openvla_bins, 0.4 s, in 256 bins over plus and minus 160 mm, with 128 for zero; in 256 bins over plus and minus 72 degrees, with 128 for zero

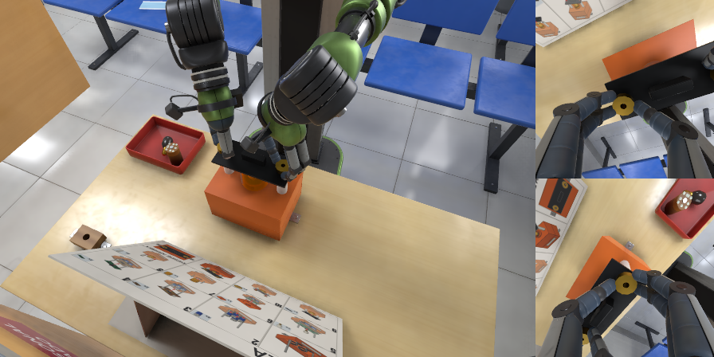R -87 -66 658, 1 54 84, -30 -80 51, 21, tips 0 -20 144, 12 18 145, -12 19 146. L 29 -28 629, 4 59 81, -63 -61 48, 21, tips 0 20 144, 12 -20 146, -12 -18 146. Base. Camera 693, -2 -57 -82

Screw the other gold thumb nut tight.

128 127 129 126 81 61 58 128 125 128 128 130 128 128 131 128 128 129 128 126 81 61 56 128 130 128 128 126 128 128 125 128 128 128 128
